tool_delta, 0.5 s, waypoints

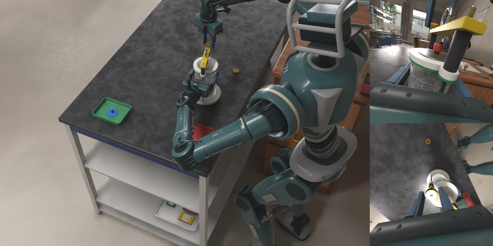R 67 1160 1426, 1 100 0, 69 -1 -73, 34. L 55 1267 1372, 41 -1 91, 91 0 -41, 89. Base. Camera 1415, -2 76 65, 100 3 0

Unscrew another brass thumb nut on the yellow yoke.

R501501500500499436482 L500500500500499500491 B500500500
